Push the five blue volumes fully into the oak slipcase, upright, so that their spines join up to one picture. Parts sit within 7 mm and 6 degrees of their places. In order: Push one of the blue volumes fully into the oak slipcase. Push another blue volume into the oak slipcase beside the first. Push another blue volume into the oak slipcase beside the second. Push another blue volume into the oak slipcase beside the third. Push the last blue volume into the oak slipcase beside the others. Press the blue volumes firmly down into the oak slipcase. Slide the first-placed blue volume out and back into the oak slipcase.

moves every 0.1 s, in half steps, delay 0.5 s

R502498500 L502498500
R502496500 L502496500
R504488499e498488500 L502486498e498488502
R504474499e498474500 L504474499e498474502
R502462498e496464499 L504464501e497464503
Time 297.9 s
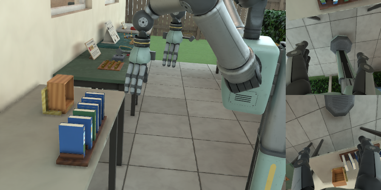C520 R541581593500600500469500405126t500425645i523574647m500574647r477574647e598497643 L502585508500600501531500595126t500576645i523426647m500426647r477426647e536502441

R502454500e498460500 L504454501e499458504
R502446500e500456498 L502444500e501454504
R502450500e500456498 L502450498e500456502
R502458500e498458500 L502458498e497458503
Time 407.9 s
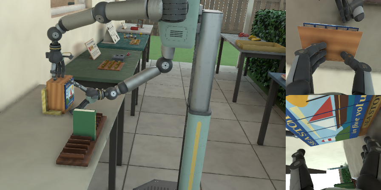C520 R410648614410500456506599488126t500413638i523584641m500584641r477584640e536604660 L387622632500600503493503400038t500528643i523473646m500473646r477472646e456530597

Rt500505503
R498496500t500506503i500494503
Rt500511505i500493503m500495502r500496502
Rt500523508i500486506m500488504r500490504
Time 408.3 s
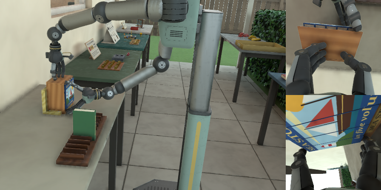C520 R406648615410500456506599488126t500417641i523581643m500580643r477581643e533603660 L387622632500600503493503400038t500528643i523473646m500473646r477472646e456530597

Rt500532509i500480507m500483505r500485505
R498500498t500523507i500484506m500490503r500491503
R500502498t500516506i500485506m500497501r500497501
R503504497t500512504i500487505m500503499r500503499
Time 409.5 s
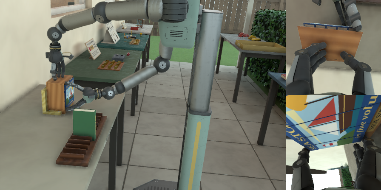C520 R407647615410500456506599487125t500423644i523579644m500566649r477568649e534603660 L387622632500600503493503400038t500528643i523473646m500473646r477472646e456530597

R504498499
R504498499i500497501r500501500
R504498499
Rt500501500
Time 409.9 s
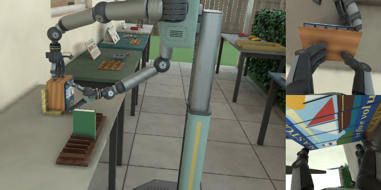C520 R407647614410500456506599488126t500422643i523578645m500570647r477572647e534604660 L387622632500600503493503400038t500528643i523473646m500473646r477472646e456530597

Ri500498501
hold
hold
R506500499m500501500
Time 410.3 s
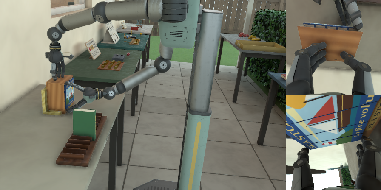C520 R408647614410500456506599488126t500422644i523577645m500572647r477574647e535604660 L387622632500600503493503400038t500528643i523473646m500473646r477472646e456530597

R515500499t500497498i500501499m500504498r500503498
R527500498t500494497i500505497m500508496r500507496 L503504495
R539498501t500493496i500507496m500510495r500508495 L503496497e496490491
R549492509 L501474496e492474490
R554484523i500503498e557500494 L503450495t500501501
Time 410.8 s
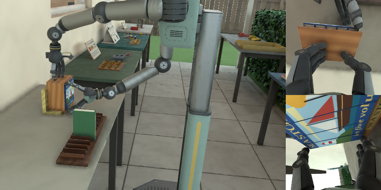C520 R409647614410500456506599488126t500423644i523577646m500572647r477574647e536604660 L387622632500600503493503400038t500528643i523473646m500473646r477472646e456530597

R567476540 L511432486t500501501i500499500m500499500
R573470549 L521432472
R571470549e571490504 L534444448e467436409
R562474543e557488494 L546462431e468456380
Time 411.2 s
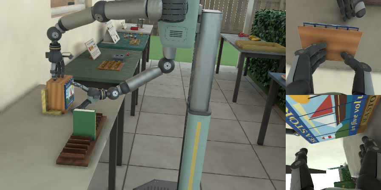C520 R416647615410500456507599488126t500417641i523582642m500581643r477581642e545604659 L387621632501600503493503400040t500530644i523472647m500472647r477472646e455527596

R542482530 L543474430
R523490515 L535490446
R511496507 L524498466
R505500505 L517500481
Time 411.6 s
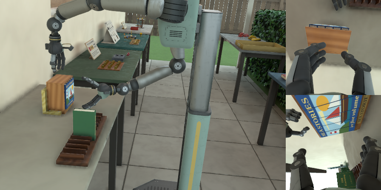C520 R429642624410500455507599488126t500416640i523583642m500583642r477582641e558603660 L389608629500600503493503400041t500531645i523471647m500471647r477472646e451515588

L510500492
L507500495
hold
hold
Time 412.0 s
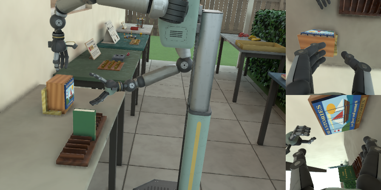C520 R437638629410500455506599488126t500415640i523583642m500583642r477583641e568601659 L397604615500600503493503400042t500531645i523471647m500471647r477472646e446507564

hold
hold
hold
R502498500
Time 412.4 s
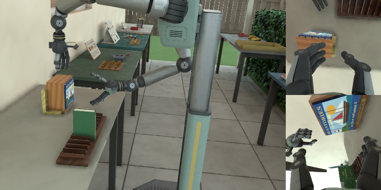C520 R437639630410500456506599487126t500415640i523583642m500583642r477583641e568601660 L398604614500600503493503400042t500531645i523471647m500471647r477472646e446507560

hold
R504498501
hold
hold
R502498500
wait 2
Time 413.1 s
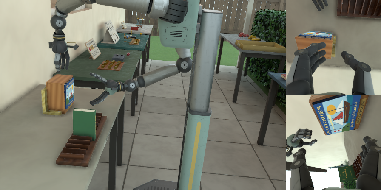C520 R437639630410500456506599487126t500415640i523583642m500583642r477583641e568601660 L398604613500600503493503400042t500531645i523471647m500471647r477472646e446507560

hold
hold
hold
hold
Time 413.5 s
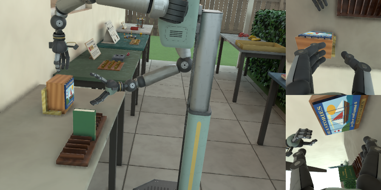C520 R437638630410500456506599487126t500415640i523583642m500583642r477583641e568601660 L398604613500600503493503400042t500531645i523471647m500471647r477472646e446507560

hold
hold
hold
hold
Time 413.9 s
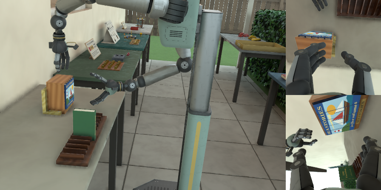C520 R437638630410500456506599487126t500415640i523583642m500583642r477583641e568601660 L398604613500600503493503400042t500531645i523471647m500471647r477472646e446507560

done
